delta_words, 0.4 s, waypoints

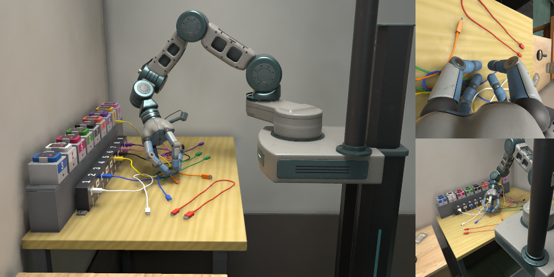R -112 432 1222, 38 74 -56, -73 -13 -67, 24, tips 0 -21 158, 22 0 157, 0 22 157, -22 0 158. Base. Camera 479, 0 27 96, 100 0 0

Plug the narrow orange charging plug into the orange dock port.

R right 4 down 20 near 5 tipnear 2 cw 1 tipright 1 open 1i500500500m500500500r500500500 B500500500
